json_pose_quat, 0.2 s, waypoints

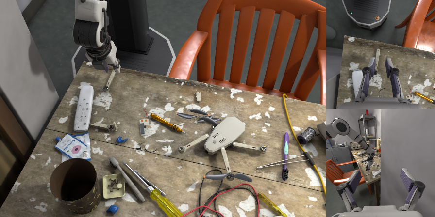R 475 -206 388, 52 85 -7, 85 -52 5, 96. L 562 240 61, -34 -3 -94, -14 99 2, 27. Camera 1229 630 852, -56 -19 -80, -27 96 -4
{"right": {"position": [0.475, -0.206, 0.388], "rotation": [0.319, -0.630, -0.371, -0.603], "gripper": 0.096}, "left": {"position": [0.562, 0.240, 0.061], "rotation": [0.171, 0.072, -0.983, 0.001], "gripper": 0.027}}

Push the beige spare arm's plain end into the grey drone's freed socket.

{"right": {"rotation": [0.319, -0.630, -0.372, -0.603]}, "left": {"position": [0.562, 0.232, 0.055], "rotation": [0.191, 0.018, -0.981, 0.004]}}
